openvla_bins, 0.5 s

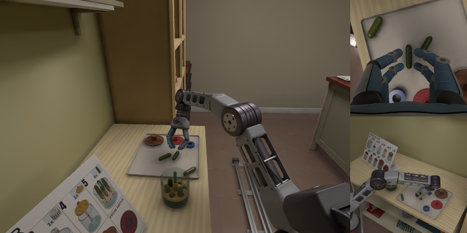R 8 150 1019, -16 98 -6, -94 -13 33, 23, tips 18 -20 147, 18 19 147, -18 19 147, -18 -19 147. Base. Camera 626, -3 -91 -42

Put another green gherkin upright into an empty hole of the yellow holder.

127 131 130 128 127 129 47 128 128 128 128 128 128 128 128 128 128 128 128 128 128 128
